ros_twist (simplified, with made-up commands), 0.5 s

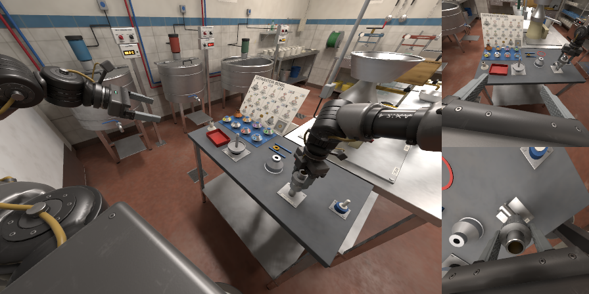R 581 -15 111, 0 0 -100, -74 -67 0, 57. L 383 497 343, 79 -36 -50, -48 -87 -12, 110. Base. Camera 121 47 570, 64 42 -65, 55 -84 0

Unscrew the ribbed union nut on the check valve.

right_twist: {linear: {x: 0.001, y: 0.000, z: 0.000}, angular: {x: 0.00, y: 0.00, z: 0.02}}
right_gripper: {position: 0.068}
left_twist: {linear: {x: 0.000, y: 0.000, z: 0.000}, angular: {x: 0.00, y: 0.00, z: 0.00}}
left_gripper: {position: 0.110}
cmd_vel: {linear: {x: 0.000, y: 0.000}, angular: {z: 0.000}}
